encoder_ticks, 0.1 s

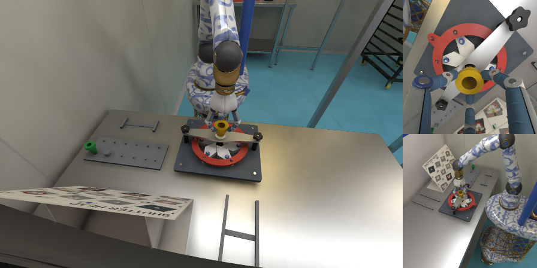R joints -5 14 10 115 -3 51 8, 438 95 152, 0 0 -100, 99 16 0, 48, tips 0 -33 146, 27 16 146, -27 16 146. Torso joints 559. Base. Camera 920 108 620, -67 -12 -73, -16 99 -1
1986,2204,2159,3360,2015,2630,2137,48,0,-33,146,27,16,146,-27,16,146,559,0,0,2048

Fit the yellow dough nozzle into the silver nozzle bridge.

1993,2218,2160,3348,2025,2641,2125,33,0,-24,144,14,9,142,-14,8,142,559,0,0,2048
